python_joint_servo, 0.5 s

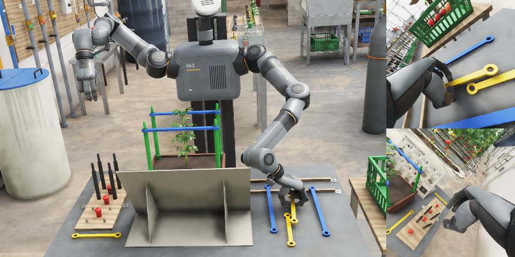R joints 55 139 -42 126 130 -53 4, 436 -409 406, -2 1 -100, 99 17 -2, 29, tips 17 24 123, 26 70 125, 6 70 124, -13 40 67. L joints 58 45 -77 75 55 -98 145, 614 314 14, 0 0 -100, 17 -99 0, 2, tips 17 -32 107, 25 -57 109, 6 -44 69, -13 -40 61. Torso joints 546. Base. Camera 1913 137 910, -91 -11 -40, -9 99 -8
right.servo_j([0.955, 2.426, -0.728, 2.193, 2.265, -0.932, 0.062])
right.gripper.move(0.029)
right.move_thumb(0.017, 0.024, 0.123)
right.move_index(0.026, 0.070, 0.125)
right.move_middle(0.006, 0.070, 0.124)
right.move_ring(-0.013, 0.040, 0.067)
left.servo_j([1.017, 0.782, -1.347, 1.306, 0.953, -1.718, 2.538])
left.gripper.move(0.002)
left.move_thumb(0.017, -0.032, 0.107)
left.move_index(0.025, -0.057, 0.109)
left.move_middle(0.006, -0.044, 0.069)
left.move_ring(-0.013, -0.040, 0.061)
torso.move(0.546)
base.move(0.000, 0.000, 0.000)

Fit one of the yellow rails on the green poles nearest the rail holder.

right.servo_j([0.955, 2.427, -0.729, 2.194, 2.266, -0.931, 0.061])
right.gripper.move(0.030)
right.move_thumb(0.017, 0.023, 0.123)
right.move_index(0.025, 0.070, 0.125)
right.move_ring(-0.013, 0.040, 0.066)
left.servo_j([1.027, 0.805, -1.329, 1.344, 0.962, -1.750, 2.538])
left.gripper.move(0.000)
left.move_thumb(0.019, -0.045, 0.101)
left.move_index(0.024, -0.044, 0.101)
left.move_middle(0.006, -0.044, 0.065)
left.move_ring(-0.013, -0.041, 0.058)
